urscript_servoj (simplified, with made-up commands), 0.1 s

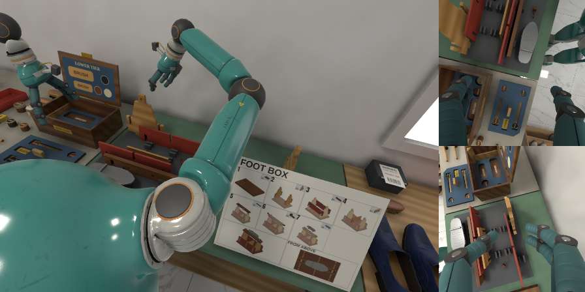R joints 116 48 -70 72 109 -76 74, 608 -26 306, 19 43 -88, 91 -40 0, 45, tips 0 -32 145, 12 31 147, -12 31 147. L joints 85 84 -39 112 -66 97 -126, 423 248 271, 1 -26 -97, -100 1 -1, 126, tips 0 75 145, 12 -74 147, -12 -74 147. Torso joints 441. Base. Camera -151 -279 711, 75 0 -66, 9 -99 11
right: servoj([2.0233, 0.8455, -1.2276, 1.2519, 1.8957, -1.3251, 1.2999])
right: rq_move(164)
right: set_thumb([0.000, -0.032, 0.145])
right: set_index([0.012, 0.031, 0.147])
right: set_middle([-0.012, 0.031, 0.147])
left: servoj([1.4882, 1.4675, -0.6765, 1.9474, -1.1519, 1.6938, -2.2073])
left: rq_move(0)
left: set_thumb([0.000, 0.075, 0.145])
left: set_index([0.012, -0.074, 0.147])
left: set_middle([-0.012, -0.074, 0.147])
set_torso([0.441])
set_base([0.000, 0.000, 0.0000])

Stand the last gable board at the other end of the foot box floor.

right: servoj([2.0312, 0.6900, -1.1994, 1.0630, 1.8960, -1.3384, 1.1406])
left: servoj([1.4880, 1.4685, -0.6755, 1.9482, -1.1505, 1.6933, -2.2070])
set_base([0.000, 0.000, -0.0001])
